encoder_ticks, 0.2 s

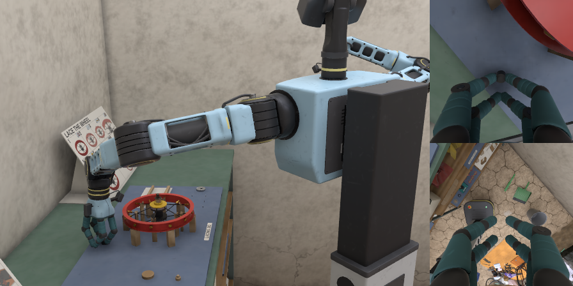R joints 112 88 -85 127 -72 111 -48, 332 -340 333, 0 0 -100, 1 -100 0, 13, tips 19 -14 131, 19 15 131, -19 15 131, -19 -14 131. L joints 75 70 -102 77 -95 67 -150, 455 496 31, -4 10 -99, -95 -33 0, 11, tips 19 12 130, 19 -14 130, -19 -5 130, -19 5 130. Torso joints 753. Base. Camera -688 904 683, 77 -56 -30, -59 -81 -2
3325,3050,1080,3493,1226,3310,1502,13,19,-14,131,19,15,131,-19,15,131,-19,-14,131,2904,2839,890,2925,962,2808,336,11,19,12,130,19,-14,130,-19,-5,130,-19,5,130,753,0,0,2048

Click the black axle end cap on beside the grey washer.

3325,3050,1080,3493,1226,3309,1501,13,19,-14,131,19,14,131,-19,14,130,-19,-14,131,2904,2839,890,2925,962,2808,336,0,19,-4,122,19,13,116,-19,19,114,-19,-20,114,753,0,0,2048
